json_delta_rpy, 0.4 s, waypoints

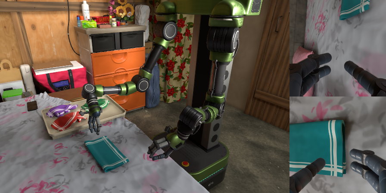R 632 -127 538, 13 25 -96, 11 -97 -23, 40, tips 0 -29 146, 12 28 147, -12 28 146. L 509 282 601, 82 -25 -52, -54 -1 -84, 21, tips 0 19 146, 12 -18 146, -12 -18 146. Base. Camera 900 842 1192, -48 -77 -41, -85 53 0

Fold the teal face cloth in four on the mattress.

{"right": {"position": {"x": 3.2, "y": 14.1, "z": -25.3}, "rotation": {"roll": -3.8, "pitch": 2.0, "yaw": -0.6}, "thumb": {"thumb_x": 0.0, "thumb_y": -0.2, "thumb_z": 0.0}, "index": {"index_x": 0.0, "index_y": 0.3, "index_z": -0.1}, "middle": {"middle_x": 0.0, "middle_y": 0.3, "middle_z": -0.1}}, "left": {"position": {"x": 0.0, "y": 0.0, "z": -0.1}, "grip": 0.17, "thumb": {"thumb_x": 0.0, "thumb_y": 0.4, "thumb_z": 0.3}, "index": {"index_x": 0.0, "index_y": -0.3, "index_z": 0.1}, "middle": {"middle_x": 0.0, "middle_y": -0.3, "middle_z": 0.1}}}
